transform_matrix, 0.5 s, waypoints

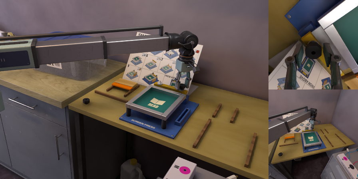R 718 -692 95, 0 0 -100, -82 57 0, 43. Base. Camera -400 -1052 644, 78 44 -45, 51 -86 4
matrix: -0.574 -0.819 0.001 0.718 -0.819 0.574 0.000 -0.692 0.000 -0.001 -1.000 0.095; gripper: 0.043
base: 0.000 0.000 0.000

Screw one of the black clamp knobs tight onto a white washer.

matrix: 0.144 -0.990 0.000 0.718 -0.990 -0.144 0.000 -0.692 0.000 0.000 -1.000 0.095
